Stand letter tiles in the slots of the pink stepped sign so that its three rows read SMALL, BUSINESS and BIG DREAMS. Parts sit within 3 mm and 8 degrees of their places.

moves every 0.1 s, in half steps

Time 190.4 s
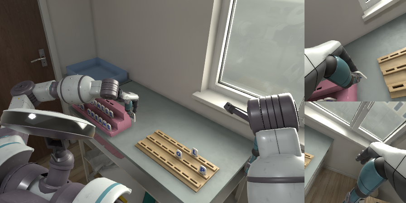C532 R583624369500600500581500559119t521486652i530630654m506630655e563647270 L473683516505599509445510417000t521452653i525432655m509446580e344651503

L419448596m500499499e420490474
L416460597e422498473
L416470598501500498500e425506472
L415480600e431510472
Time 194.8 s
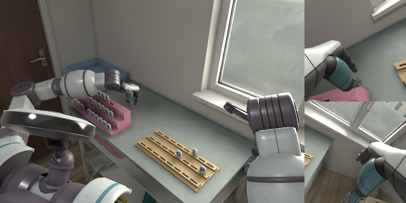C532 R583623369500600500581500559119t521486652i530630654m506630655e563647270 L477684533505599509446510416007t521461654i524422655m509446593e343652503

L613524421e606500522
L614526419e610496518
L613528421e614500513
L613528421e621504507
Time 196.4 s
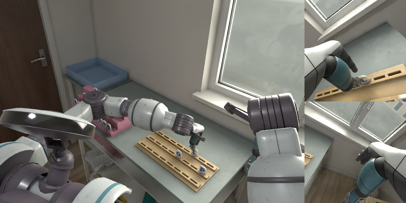C532 R583624369500600500581500559119t521486652i530630654m506630655e563646269 L558706475505599509445510417007t521461654i524422655m509446593e433657491

hold
L499500502
hold
L500504500
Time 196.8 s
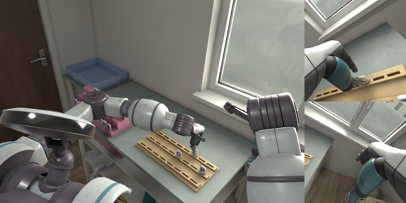C532 R583624369500600500581500559119t521486652i530630654m506630655e563646269 L559706475505599509445511417007t521461654i524422655m509446593e433658491

L500522500
L501540503t500497500i500502500
L501546503t500494500i500505500e499520502
L499536502
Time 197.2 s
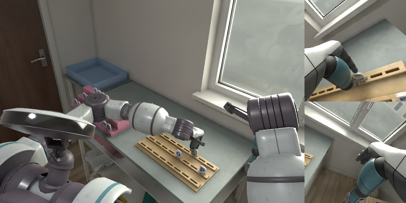C532 R583624370500600500581500559119t521486652i530630654m506630655e563646269 L559713475505599509445511417002t522458654i524425655m509446593e433661491

L500520500t500494500i501505500
Lt500495500i501505500
Lt500495500i501505500
Lt500494500i501505500
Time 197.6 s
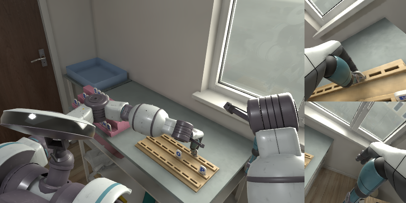C532 R583623369500600500581500559119t521486652i530630654m506630655e563646270 L559715475505599509445511417000t522453654i525429656m509446593e433662491

L500500500t500494498i500506498m500500499
L500498500t501488495i502512495m500500496
L498484499t502483492i503518492
L495464502t502483493i503517493m500500496
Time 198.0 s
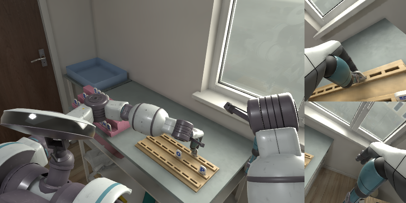C532 R583624370500600500581500559119t521486652i530630654m506630655e563646270 L559713475505599509445511417000t521452653i525431654m509446589e433662491

L484444512t502482494m500500496e481468509
L465432524i503516494m500500496e464462517
L434436546m500500496e429464532
L407450564e398474543
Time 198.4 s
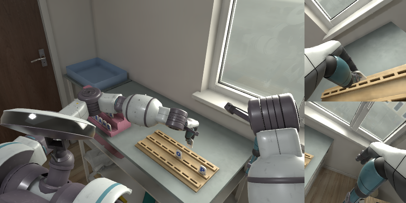C532 R583624369500600500581500559119t521486652i530630654m506630655e563646269 L549700482506599510445511417000t521451653i525431655m509446584e426655495

L389458578m500500496e380480546
L384460580e375490541
L384464580e374492534
L387462579m500499498e371488526
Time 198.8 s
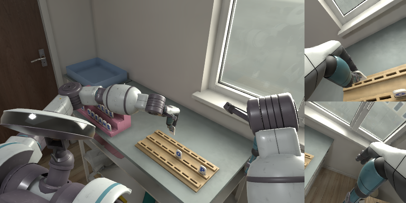C532 R583624370500600500581500559119t521486652i530630654m506630655e563647270 L526692498506599509445511417000t522451653i525431655m509446581e401653503

L385462579e372486518
L383464578e373494512
L384468580e376494505
L387468579e376494498
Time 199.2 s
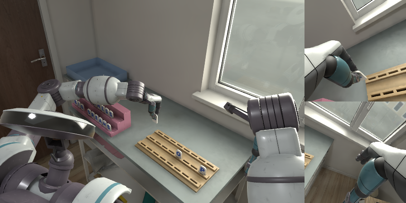C532 R583623369500600500581500559119t521486652i530630654m506630655e563646269 L503685514506599509445511417000t522451653i525431655m509445579e375651506

L387470579e383498493
L385468579e386502487
L384470580e388502482
L384472580e392500477
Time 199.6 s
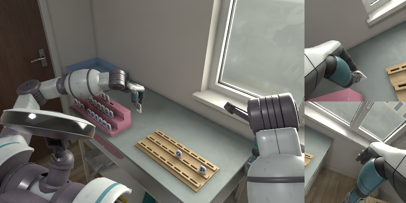C532 R583624369500600500581500559119t521486652i530630654m506630655e563646269 L479679530505599509445511417000t522451653i525431655m509445579e351651504

L384476580e398500473
L384480580500498500500e402506470
L384482580e405510467
L385484579e414512467
